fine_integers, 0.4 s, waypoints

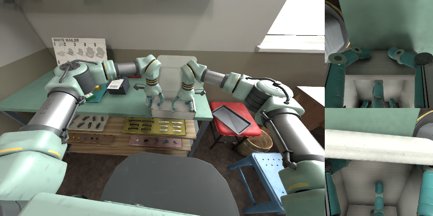R 568 -63 17, -1 0 -100, -92 40 1, 90, tips 0 -53 147, 45 27 147, -46 27 147. L 567 116 34, 1 0 -100, 85 52 1, 39, tips 0 28 145, 22 -13 145, -25 -14 145. Base. Head 7 46. Camera 104 9 491, 69 8 -72, 12 -99 0
56850,-6258,1737,17154,-26252,-134,8984,0,-5336,14682,4499,2654,14675,-4551,2749,14666,56651,11565,3415,15279,27373,63,3878,0,2775,14520,2232,-1275,14483,-2486,-1437,14518,0,0,0,1165,8048

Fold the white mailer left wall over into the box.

56791,-6402,388,17268,-26254,-6,9048,0,-5320,14697,4706,2549,14771,-4553,2849,14760,56719,11720,2310,15301,27429,-16,2386,0,2080,14389,1556,-867,14298,-1657,-931,14306,0,-5,0,1158,8044
